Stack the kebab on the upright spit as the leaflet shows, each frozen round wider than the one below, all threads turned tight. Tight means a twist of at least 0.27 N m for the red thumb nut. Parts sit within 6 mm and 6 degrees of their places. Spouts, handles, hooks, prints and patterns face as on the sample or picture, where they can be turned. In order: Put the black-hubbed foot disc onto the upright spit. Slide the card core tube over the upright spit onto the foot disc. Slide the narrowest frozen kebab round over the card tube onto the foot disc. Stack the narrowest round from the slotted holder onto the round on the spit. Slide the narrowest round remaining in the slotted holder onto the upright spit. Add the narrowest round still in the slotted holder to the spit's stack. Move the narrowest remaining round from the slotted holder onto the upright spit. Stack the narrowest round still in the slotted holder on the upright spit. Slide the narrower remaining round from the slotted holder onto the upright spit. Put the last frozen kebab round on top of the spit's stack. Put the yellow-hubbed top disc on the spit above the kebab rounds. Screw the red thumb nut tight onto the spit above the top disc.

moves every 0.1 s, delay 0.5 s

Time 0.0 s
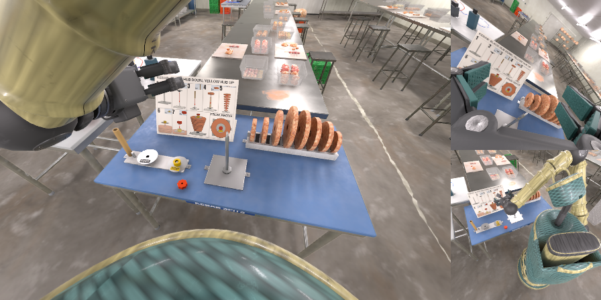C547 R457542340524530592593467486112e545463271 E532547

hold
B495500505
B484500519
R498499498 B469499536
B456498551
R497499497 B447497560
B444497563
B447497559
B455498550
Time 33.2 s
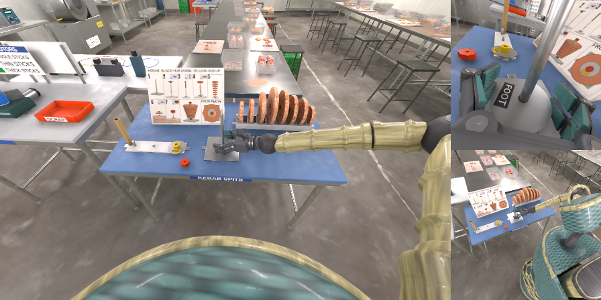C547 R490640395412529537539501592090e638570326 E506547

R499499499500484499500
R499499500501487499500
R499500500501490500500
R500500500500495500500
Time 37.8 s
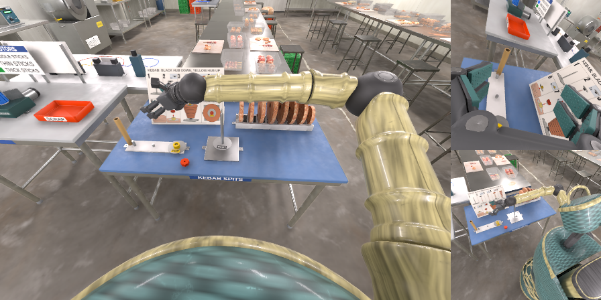C547 R426588394424549544540480590108e588555352 E506547

R461524506492491497500
R472518505496493499500
R485511503499496500500
R495504502
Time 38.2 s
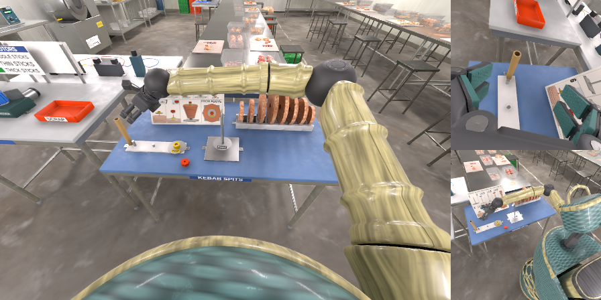C547 R403597396433566534538491592108e560550356 E506547

hold
hold
R494508502500500501460
R486516504500500501460
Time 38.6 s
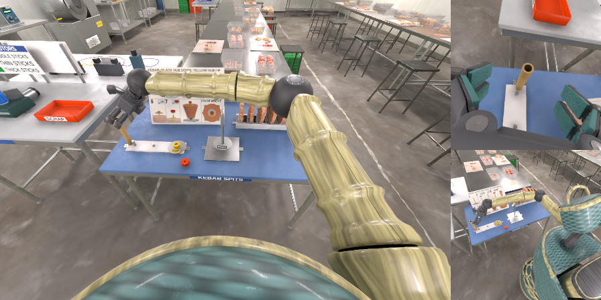C547 R387607398434573518526500597108e541562357 E506547

R481523505500500500460
R479522505501500500460
R483518504501500500483
R488513503
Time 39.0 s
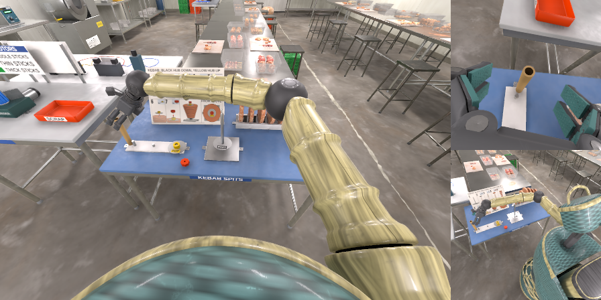C547 R385608399434573517525500597108e539563357 E506547

R495507502
hold
hold
hold
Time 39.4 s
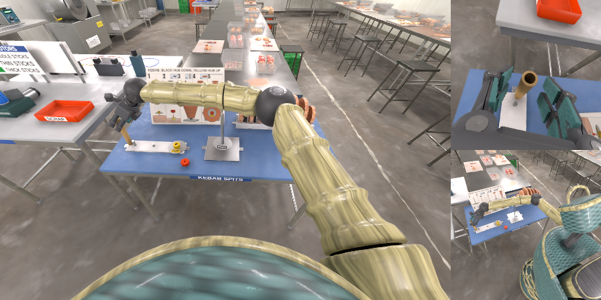C547 R378617401433573517525500597056e531569356 E506547

R500499499500500500465
hold
R500500500
hold
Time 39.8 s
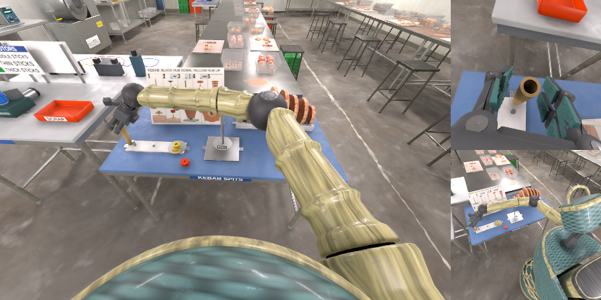C547 R375620402433572517524500597054e528571356 E506547

hold
hold
hold
hold
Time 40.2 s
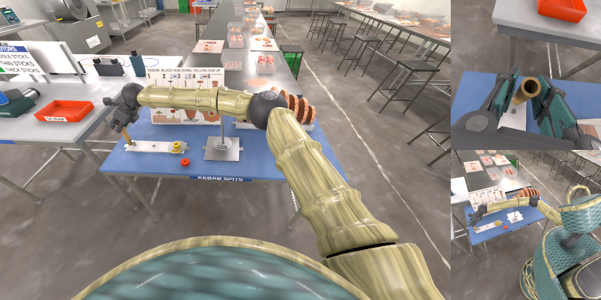C547 R375620401433572517524500597023e528571356 E506547

R500499500
R500489500
R500479500
R501475499
R503477499
R512478500
R523477500
R535474500499501501500
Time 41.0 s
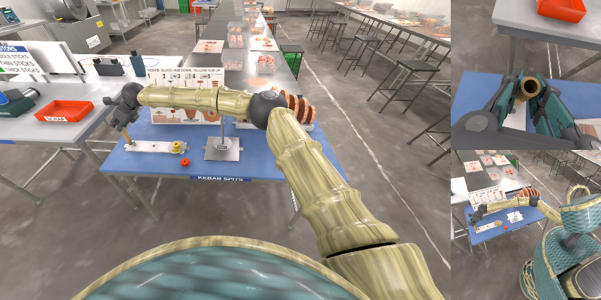C547 R375619401433572517525500597022e528570356 E506547

R542472499
R546472499498500500500
R547473499
R548475498499500500500
